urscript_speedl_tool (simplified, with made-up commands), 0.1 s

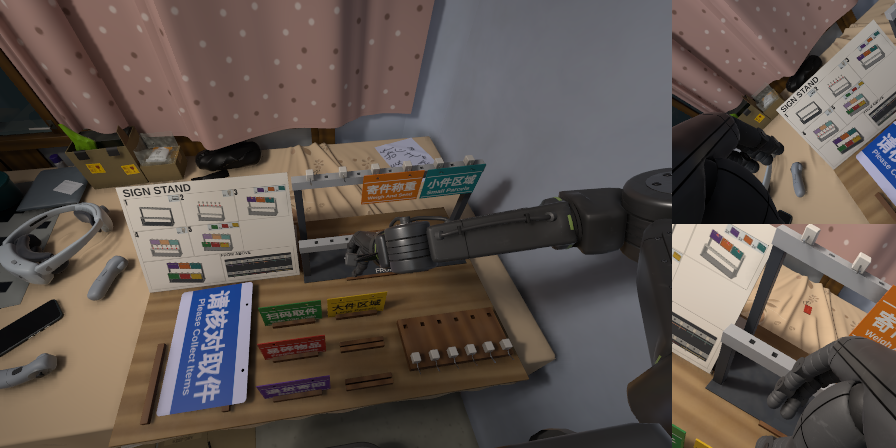R 37 538 339, -26 96 -10, -14 7 99, 20, tips 12 23 105, 20 55 105, 6 56 105, -8 34 55, -18 32 50. L -411 239 81, 0 100 0, 14 0 -99, 81, tips 13 10 103, 18 -89 104, 3 -90 105, -11 -90 102, -24 -88 86. Base. Head -8 50. Camera 821, 0 77 64, 100 0 0

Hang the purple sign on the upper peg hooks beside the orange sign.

right: speedl(in_tool([0.110, -0.156, 0.148, 0.08, 0.06, 0.03]), a=5)
right: rq_move(191)
right: set_thumb([0.000, 0.000, 0.000])
right: set_index([0.000, 0.000, 0.000])
right: set_middle([0.000, 0.000, 0.000])
right: set_ring([0.000, 0.000, 0.000])
right: set_little([0.000, 0.000, 0.000])
left: speedl(in_tool([0.000, 0.000, 0.000, 0.00, 0.00, 0.00]), a=5)
left: rq_move(0)
left: set_thumb([0.000, 0.000, 0.000])
left: set_index([0.000, 0.000, 0.000])
left: set_middle([0.000, 0.000, 0.000])
left: set_ring([0.000, 0.000, 0.000])
left: set_little([0.000, 0.000, 0.000])
set_base([0.000, 0.000, 0.00])
set_head([0.00, 0.00])
